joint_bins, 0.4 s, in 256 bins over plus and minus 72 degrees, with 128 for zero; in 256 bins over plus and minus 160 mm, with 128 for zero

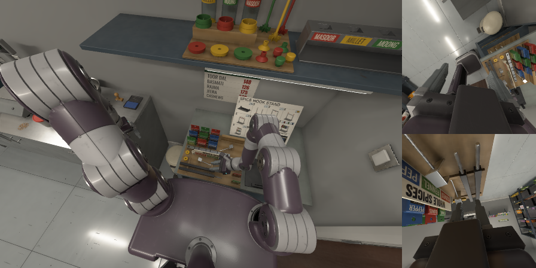R joints -10 78 15 102 -67 -50 161, 331 21 105, -1 72 -70, -100 0 1, 29. L joints 50 5 24 117 0 33 -1, 254 422 392, 0 1 -100, 76 -65 0, 94. Torso joints 967. Base. Camera 9 18 978, 52 13 -85, 24 -97 0

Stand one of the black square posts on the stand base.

127 128 128 128 129 128 129 80 129 130 128 126 129 128 126 255 128 129 149 128
